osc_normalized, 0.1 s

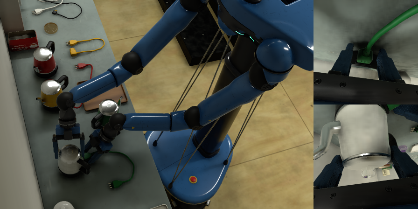R 744 -46 117, 28 59 -75, -90 43 0, 94. L 660 -42 21, 62 -1 -79, 2 100 0, 48. Base. Camera 1030 678 1708, -38 -39 -84, -82 55 12

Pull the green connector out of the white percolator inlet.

[0.000, 0.000, 0.000, 0.000, 0.000, 0.000, -0.66, 0.000, 0.000, 0.000, 0.000, 0.000, 0.000, 0.61, 0.000, 0.000, 0.000]
